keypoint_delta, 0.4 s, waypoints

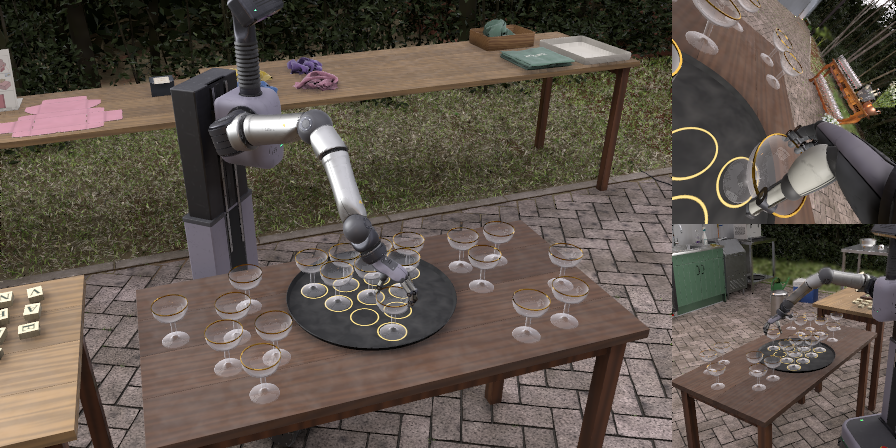R 124 943 1344, 0 100 0, 90 0 -43, 81, tips 12 -9 104, 18 84 105, 3 85 105, -10 83 102. Base. Camera 1055, -1 48 88, 100 3 0

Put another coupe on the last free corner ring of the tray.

R500501500500500501500500501t500498499i500502500m500502500r500502500 B500500500
